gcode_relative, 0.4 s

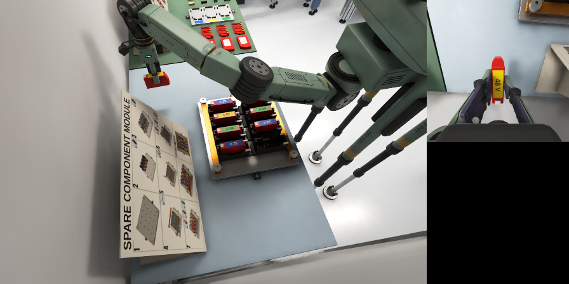R 825 -184 1000, 1 0 -100, -5 100 0, 21. Base. Camera 726 454 1596, -8 -48 -87, -98 19 -2

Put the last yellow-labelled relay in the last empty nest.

G91 G1 X-82.4 Y72.7 Z7.9 A-0.3 B0.0 C-0.9 S13.2
